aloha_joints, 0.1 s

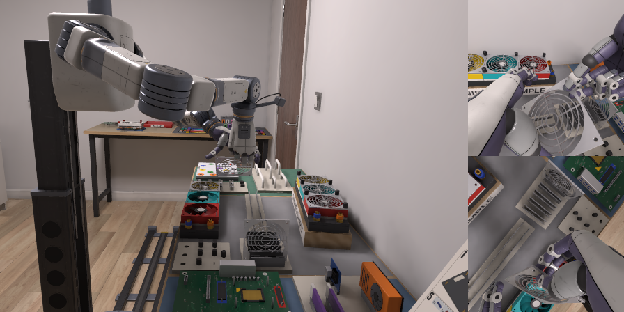R joints 67 43 -76 105 77 -85 149, 508 -113 1053, 1 71 -71, 0 -71 -71, 0, tips 15 39 124, 24 53 125, 6 53 125, -10 42 56, -22 41 51. L joints 37 32 -69 116 14 -51 97, 472 -58 1030, 1 -70 -71, -100 0 -1, 96, tips 15 34 109, 21 -128 109, 4 -128 110, -12 -128 107, -29 -121 88. Torso joints 860. Base. Camera 419 -1158 1299, 5 97 -22, 100 -4 3
[0.639, 0.554, -1.196, 2.027, 0.242, -0.887, 1.700, 1.00, 0.015, 0.034, 0.109, 0.021, -0.128, 0.109, 0.004, -0.128, 0.110, -0.012, -0.128, 0.107, -0.029, -0.121, 0.088, 1.164, 0.752, -1.334, 1.827, 1.343, -1.475, 2.609, 0.00, 0.015, 0.039, 0.124, 0.024, 0.053, 0.125, 0.006, 0.053, 0.125, -0.010, 0.042, 0.056, -0.022, 0.041, 0.051, 0.860, 0.000, 0.000, 0.000]

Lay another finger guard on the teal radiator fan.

[0.634, 0.513, -1.217, 1.972, 0.222, -0.856, 1.678, 1.00, 0.015, 0.030, 0.112, 0.021, -0.123, 0.113, 0.004, -0.123, 0.114, -0.012, -0.122, 0.112, -0.029, -0.118, 0.092, 1.164, 0.752, -1.334, 1.827, 1.344, -1.475, 2.608, 0.00, 0.017, 0.055, 0.118, 0.022, 0.046, 0.122, 0.006, 0.045, 0.121, -0.010, 0.043, 0.056, -0.022, 0.041, 0.051, 0.860, 0.000, 0.000, 0.000]
